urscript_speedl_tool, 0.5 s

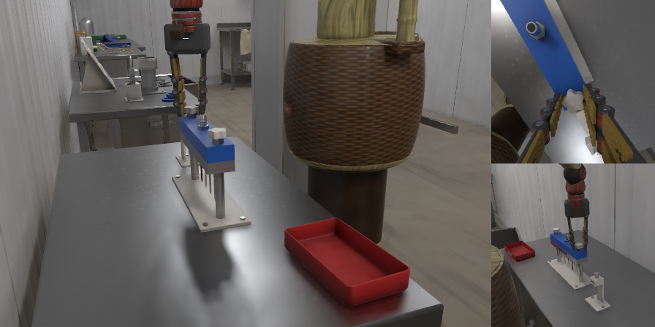R -126 205 1013, 0 100 0, -100 0 10, 32. Camera 389, -1 32 95, 100 2 0

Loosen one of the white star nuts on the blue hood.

speedl(in_tool([0.000, 0.001, 0.000, -0.01, 0.00, -2.05]), a=5)
rq_move(213)
